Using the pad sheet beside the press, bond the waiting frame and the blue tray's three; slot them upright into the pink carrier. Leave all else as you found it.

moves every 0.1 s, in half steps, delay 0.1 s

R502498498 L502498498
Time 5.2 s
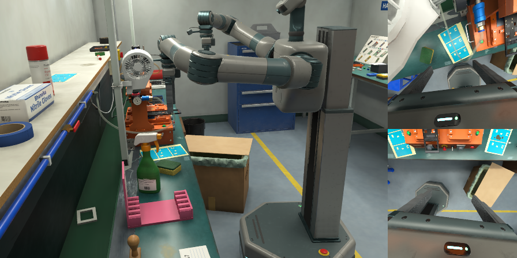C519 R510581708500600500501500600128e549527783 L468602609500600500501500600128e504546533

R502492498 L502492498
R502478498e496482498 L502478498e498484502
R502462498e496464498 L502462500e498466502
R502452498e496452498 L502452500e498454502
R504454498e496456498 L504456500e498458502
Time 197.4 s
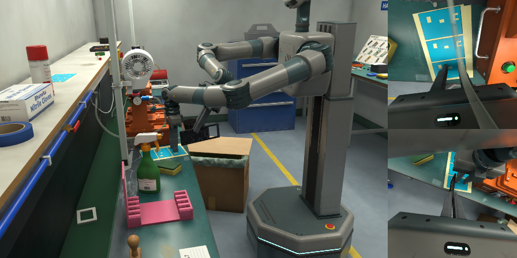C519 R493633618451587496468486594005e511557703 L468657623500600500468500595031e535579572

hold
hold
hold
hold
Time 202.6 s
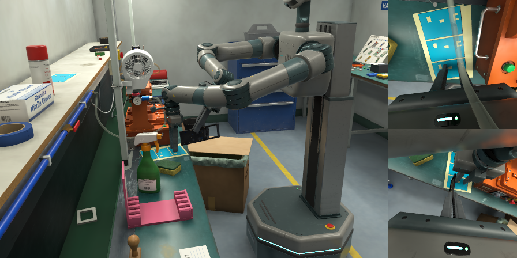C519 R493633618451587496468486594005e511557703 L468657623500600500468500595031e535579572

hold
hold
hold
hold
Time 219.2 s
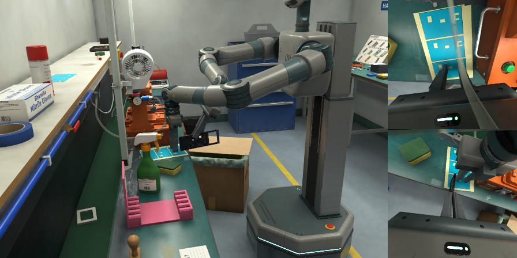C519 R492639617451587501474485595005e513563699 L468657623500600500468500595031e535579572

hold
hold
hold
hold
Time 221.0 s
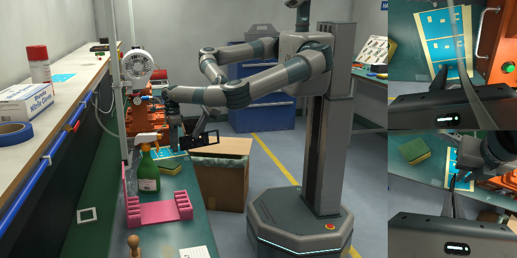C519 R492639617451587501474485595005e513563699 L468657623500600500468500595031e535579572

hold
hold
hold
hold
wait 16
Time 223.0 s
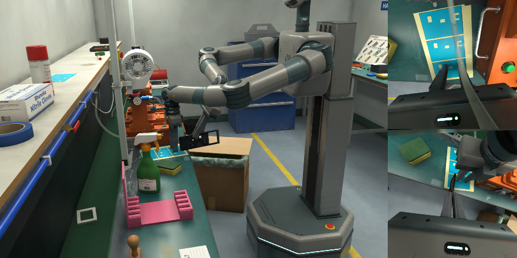C519 R492639617451587501474485595005e513563699 L468657623500600500468500595031e535579572

hold
R504500494498500500500
R507504485496500498500e503500492
R509508479
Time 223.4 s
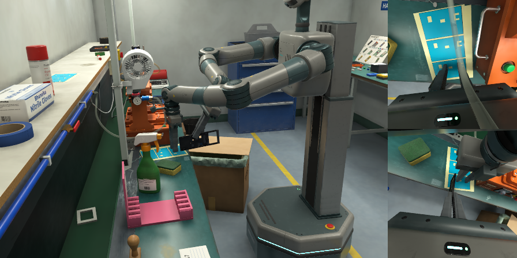C519 R492639616451587501474485595005e513563699 L468657623500600500468500595031e535579572

R508510477
R507510483
R503512492498500500500
R502510498
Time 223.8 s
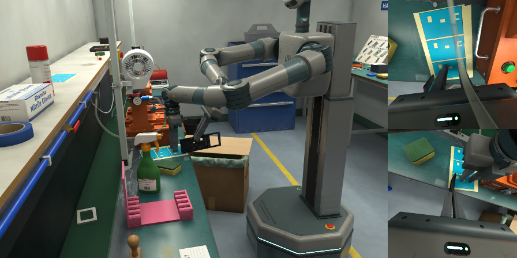C519 R493641613452588500474486596005e515563696 L468657623500600500468500595031e535579572

R500508502
R498504506
R499502510
R497500512502500500500
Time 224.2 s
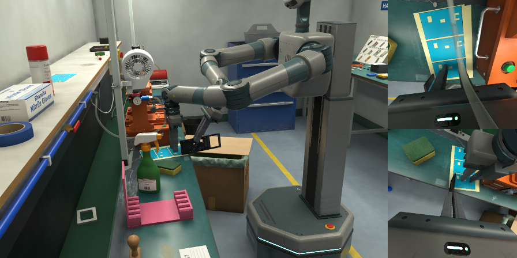C519 R493642613452588499474487596005e515564696 L468657623500600500468500595031e535579572

R497500514506500502500
R497500512508500501500
R497498512
R497496512
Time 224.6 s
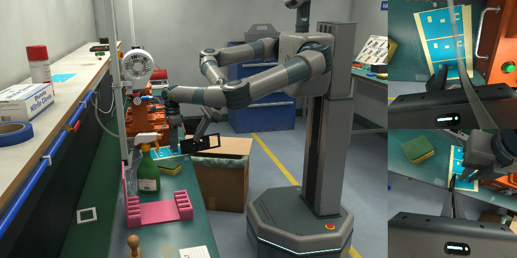C519 R493642614451587500473485595005e514564696 L468657623500600500468500595031e535579572

R497492512
R497488510506502502500
R497486510
R499488508506504502500
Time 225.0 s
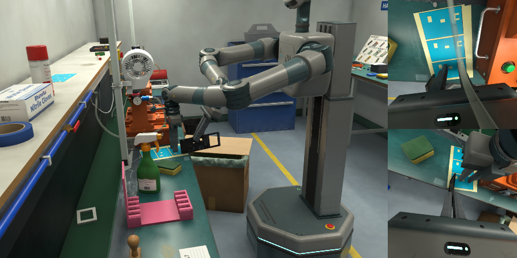C519 R493641614451587500472485595005e514563697 L468657623500600500468500595031e535579572

R498490506
R502492496500504500500
R505496488496504498500
R505508488
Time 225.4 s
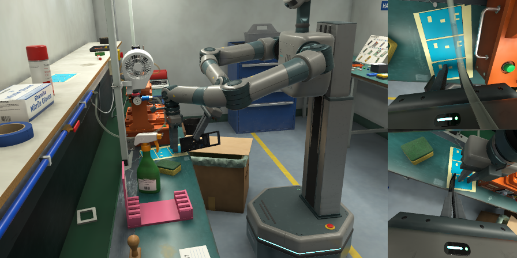C519 R493639614451587501473484595005e514562696 L468657623500600500468500595031e535579572

R505518490494502498500
R502518498
R498512506
R497504512500500500500
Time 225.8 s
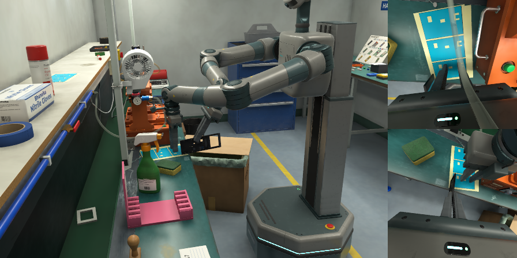C519 R493642613452588500474486596005e515565695 L468657623500600500468500595031e535579572

R497500516504500500500
R495494514506500500500
R497490512508500501500
R497490510
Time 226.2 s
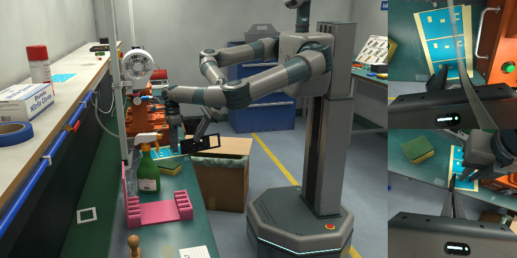C519 R493642614452588499473486595005e514565697 L468657623500600500468500595031e535579572

hold
hold
R497498508
hold
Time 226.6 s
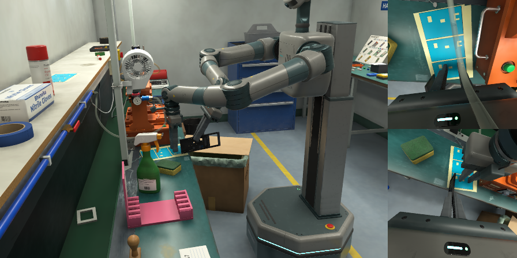C519 R493641614451587500473484595005e514564696 L468657623500600500468500595031e535579572

hold
hold
hold
hold
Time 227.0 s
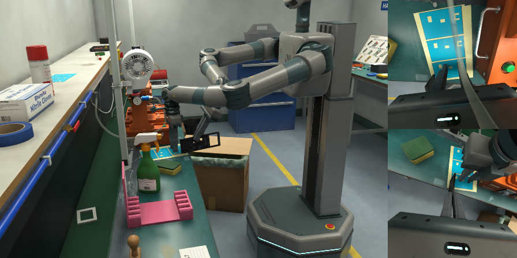C519 R493641614451587500473484595005e514564697 L468657623500600500468500595031e535579572

hold
hold
hold
hold
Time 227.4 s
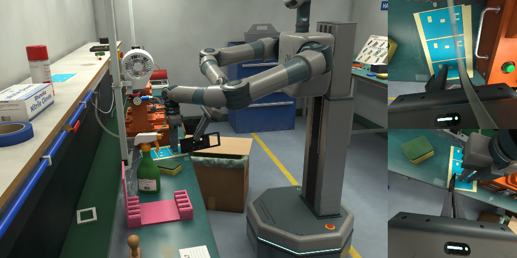C519 R493641614451587500473484595005e514564697 L468657623500600500468500595031e535579572

hold
hold
hold
hold
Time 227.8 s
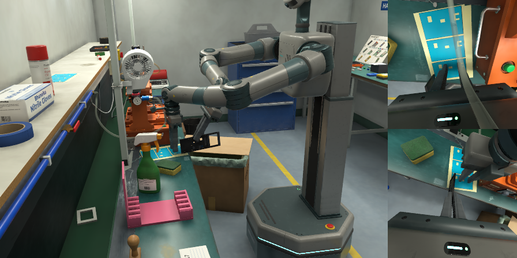C519 R493641614451587500473484595005e514564697 L468657623500600500468500595031e535579572

hold
hold
R497496508
R497492508506504502500
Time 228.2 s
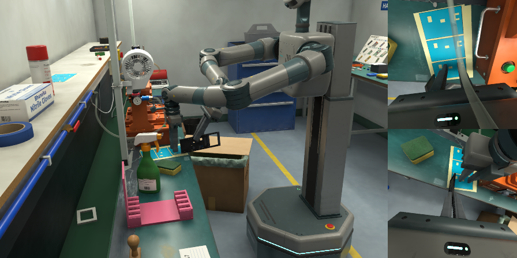C519 R493641614451587500473484595005e514564697 L468657623500600500468500595031e535579572

R497490508
R499488508508504501500
R497490508508502501500e507486483
R497492508510502501500
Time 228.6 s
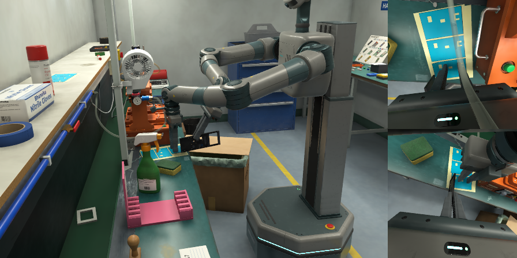C519 R493639615451587502473482595005e514563696 L468657623500600500468500595031e535579572

R498494506
R498498506
hold
hold
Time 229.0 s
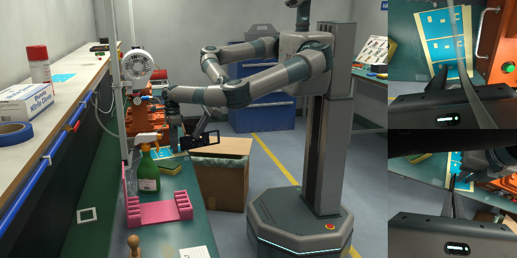C519 R492638615450587506474479594005e515561694 L468657623500600500468500595031e535579572

hold
hold
hold
hold
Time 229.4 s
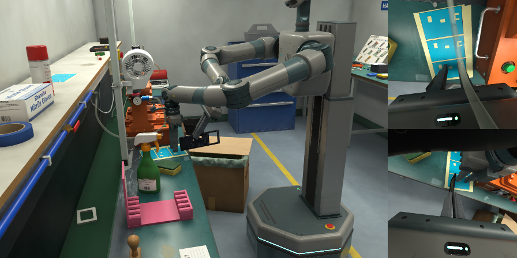C519 R492639615450587506474478594005e516561694 L468657623500600500468500595031e535579572

hold
hold
hold
hold
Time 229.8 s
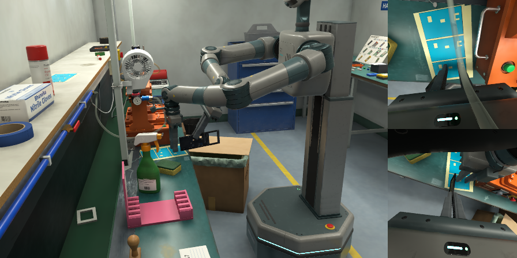C519 R492638615450587506474478594005e516561694 L468657623500600500468500595031e535579572

hold
hold
hold
hold
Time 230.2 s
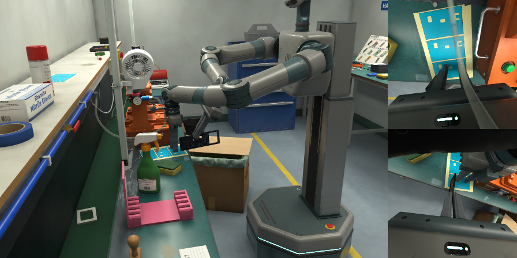C519 R492638615450587506474478594005e516561693 L468657623500600500468500595031e535579572

hold
hold
hold
hold
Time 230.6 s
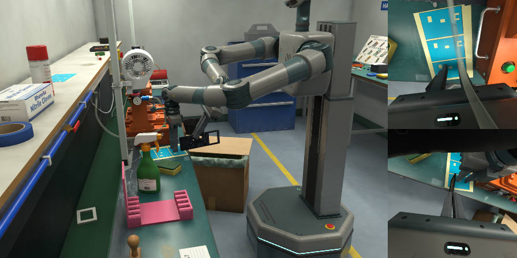C519 R492638615450587506474478594005e516561693 L468657623500600500468500595031e535579572

hold
hold
hold
hold
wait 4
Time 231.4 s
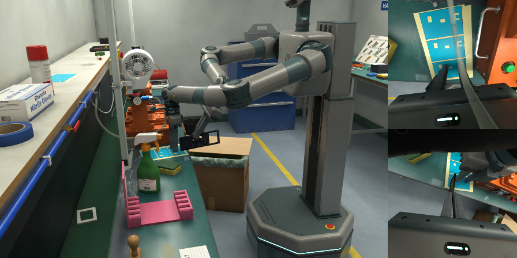C519 R492638615450587506474478594005e516561693 L468657623500600500468500595031e535579572

hold
hold
hold
hold
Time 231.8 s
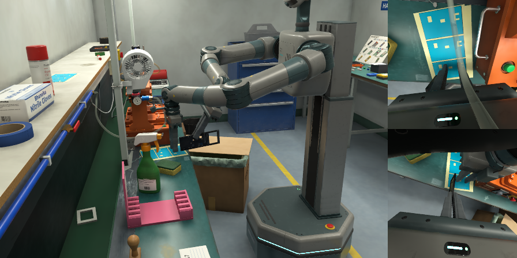C519 R492638615450587506474478594005e516561693 L468657623500600500468500595031e535579572

hold
hold
hold
hold
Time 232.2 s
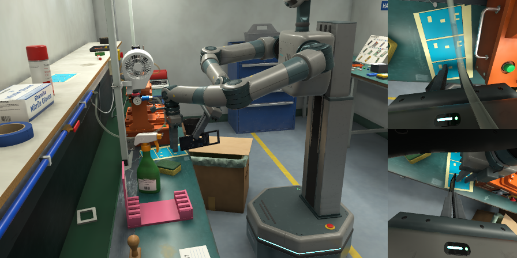C519 R492638615450587506474478594005e516561693 L468657623500600500468500595031e535579572

hold
hold
hold
hold
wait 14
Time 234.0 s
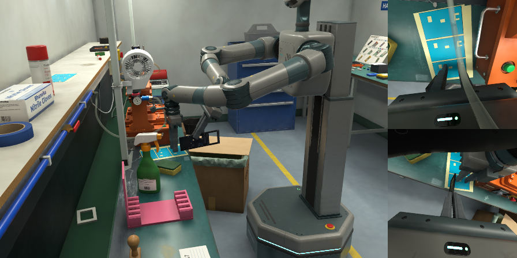C519 R492638615450587506474478594005e516561693 L468657623500600500468500595031e535579572

hold
hold
hold
hold
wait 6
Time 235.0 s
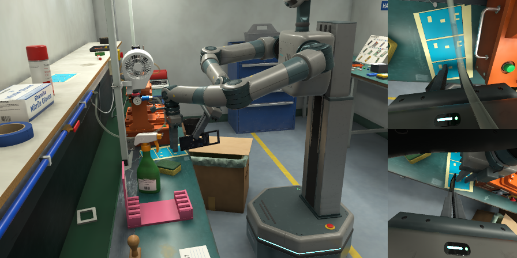C519 R492638615450587506474478594005e516561693 L468657623500600500468500595031e535579572

hold
hold
hold
hold
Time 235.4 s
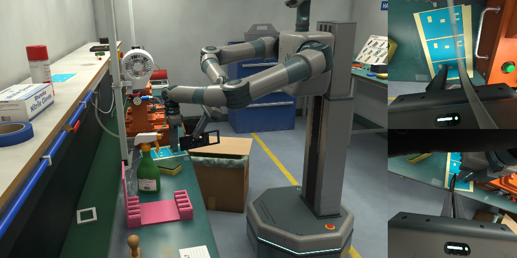C519 R492638615450587506474478594005e516561693 L468657623500600500468500595031e535579572

hold
hold
hold
hold
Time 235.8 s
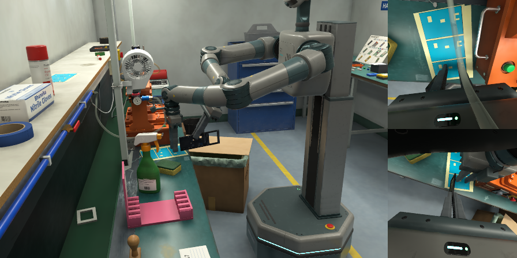C519 R492638615450587506474478594005e516561693 L468657623500600500468500595031e535579572

hold
hold
hold
hold
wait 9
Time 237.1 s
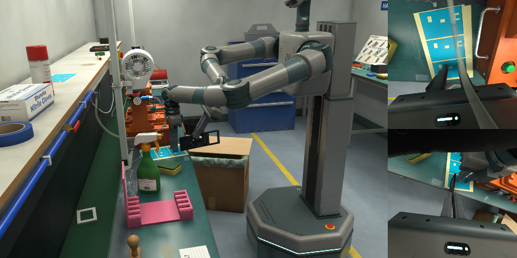C519 R492638615450587506474478594005e516561693 L468657623500600500468500595031e535579572

hold
hold
hold
hold
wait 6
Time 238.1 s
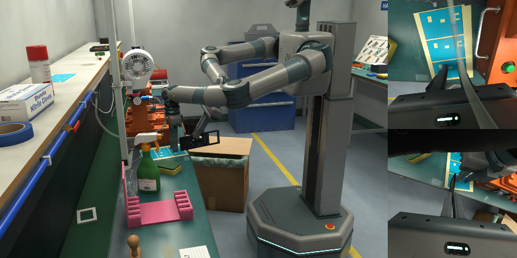C519 R492638615450587506474478594005e516561693 L468657623500600500468500595031e535579572

hold
hold
hold
hold
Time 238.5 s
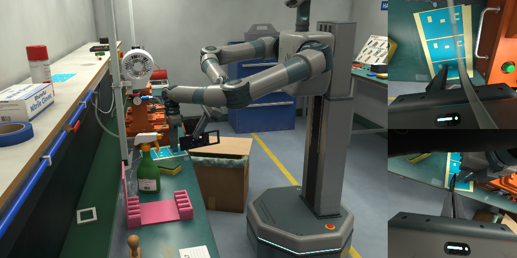C519 R492638615450587506474478594005e516561693 L468657623500600500468500595031e535579572

hold
hold
hold
hold
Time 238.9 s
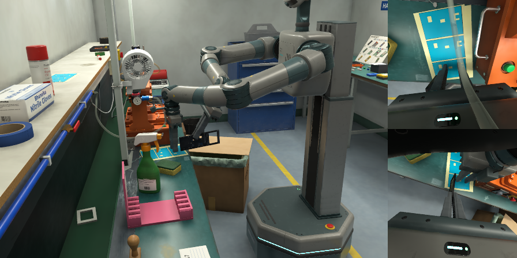C519 R492638615450587506474478594005e516561693 L468657623500600500468500595031e535579572

hold
hold
hold
hold
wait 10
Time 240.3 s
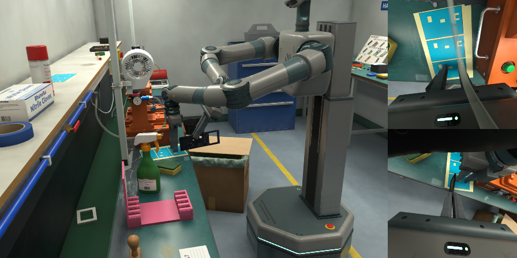C519 R492638615450587506474478594005e516561693 L468657623500600500468500595031e535579572

hold
hold
hold
R502500500498500500500
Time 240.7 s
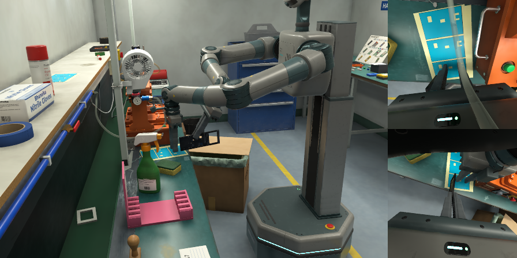C519 R492638615450587506474478594005e516561693 L468657623500600500468500595031e535579572

R506502496494502500500
R509506491488502501500 L504510500
R513510489486502501500 L502500500
R513510489484502501500 L502490498
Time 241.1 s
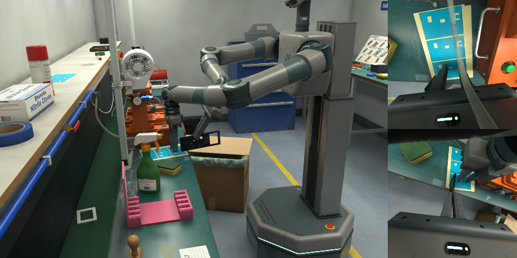C519 R493639614450587503475482595005e515561694 L468657623500600500468500595031e535579572

R509506491 L503482488
R508502495 L506476476502500500503
L514476463
L517482455
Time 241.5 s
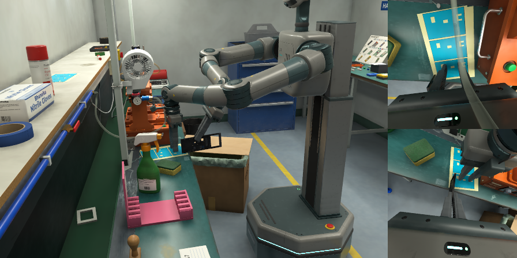C519 R494640613450586499475487596005e515563696 L468655620500600500468500595034e536578570

L517492455502500500500
L515504459502500500500
L512514473
L507520485
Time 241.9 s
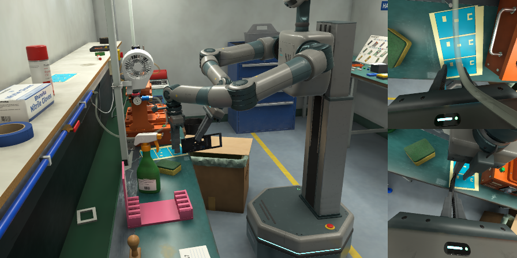C519 R495640613450586499475487596005e515563696 L471654613499600501468499595034e539578564

L504522496
L502520498
hold
L502512500
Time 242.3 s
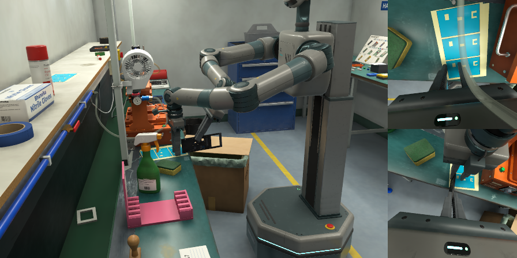C519 R495640613450586499475487596005e515563696 L471657612499600501468498595034e541579563

hold
hold
hold
hold
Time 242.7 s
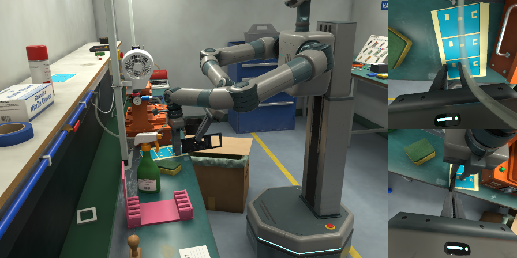C519 R495640613450586499475487596005e515564695 L471657612499600501468499595034e540579563

hold
hold
hold
hold
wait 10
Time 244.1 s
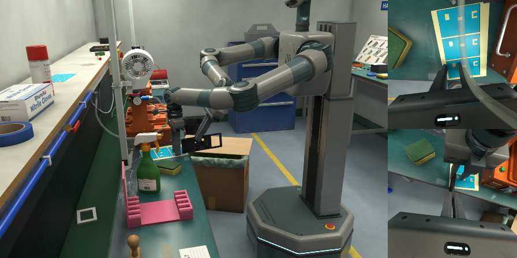C519 R495640613450586499475487596005e515564695 L471657612499600501468499595034e540579563

hold
hold
hold
hold
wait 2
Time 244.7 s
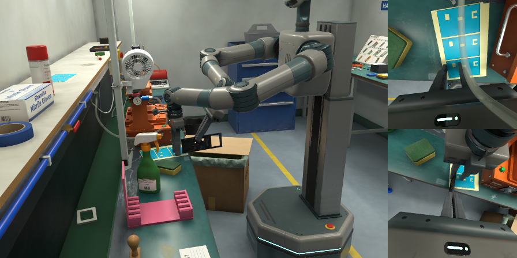C519 R495640613450586499475487596005e515564695 L471657612499600501468499595034e540579563

hold
hold
hold
hold
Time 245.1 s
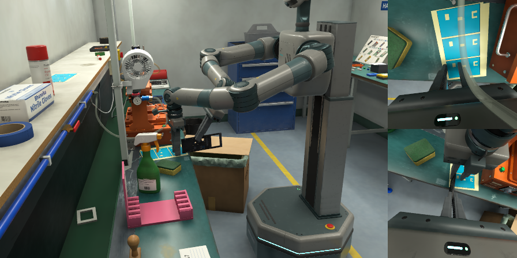C519 R495640613450586499475487596005e515564695 L471657612499600501468499595034e540579563

hold
hold
hold
hold
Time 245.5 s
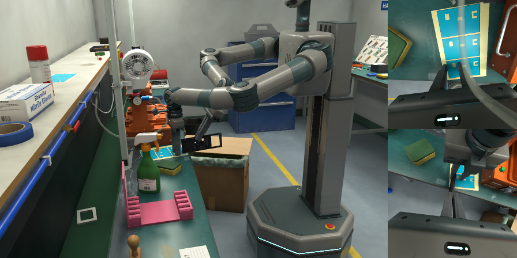C519 R495640613450586499475487596005e515564695 L471657612499600501468499595034e540579563

hold
hold
hold
hold
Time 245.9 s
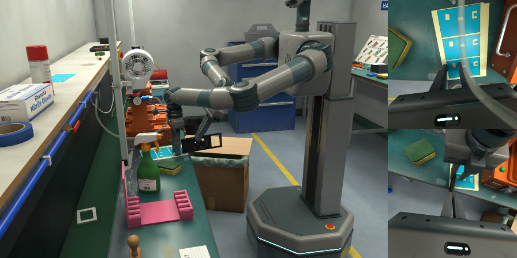C519 R495640613450586499475487596005e515564695 L471657612499600501468499595034e540579563

hold
hold
hold
hold
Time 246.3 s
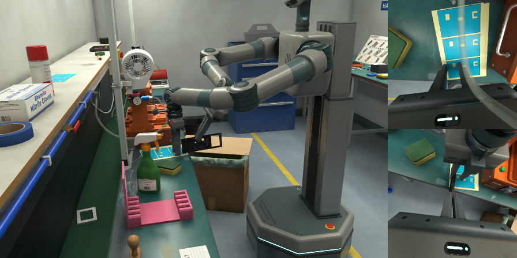C519 R495640613450586499475487596005e515564695 L471657612499600501468499595034e540579563

hold
hold
hold
hold
hold
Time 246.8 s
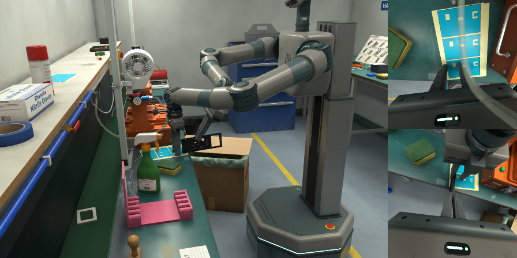C519 R495640613450586499475487596005e515564695 L471657612499600501468499595034e540579563

hold
hold
hold
hold
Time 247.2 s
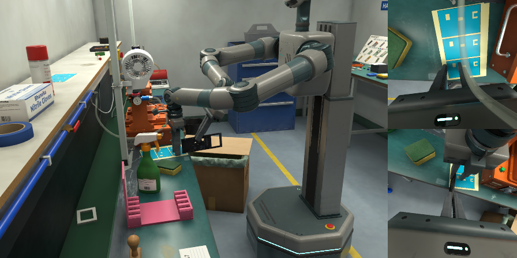C519 R495640613450586499475487596005e515564695 L471657612499600501468499595034e540579563

hold
hold
hold
hold
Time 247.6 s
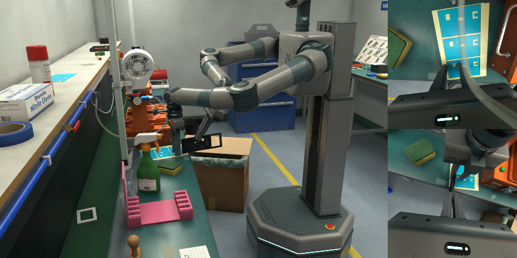C519 R495640613450586499475487596005e515564695 L471657612499600501468499595034e540579563

hold
hold
hold
hold
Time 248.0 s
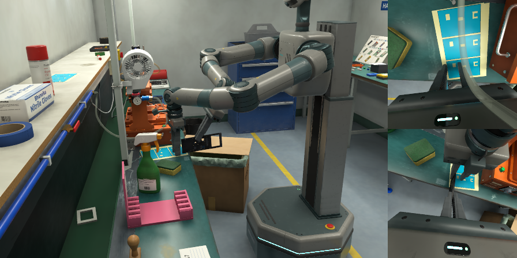C519 R495640613450586499475487596005e515564695 L471657612499600501468499595034e540579563

hold
hold
hold
hold
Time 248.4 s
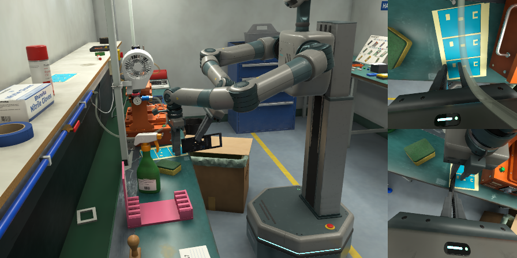C519 R495640613450586499475487596005e515564695 L471657612499600501468499595034e540579563

hold
hold
hold
hold
hold
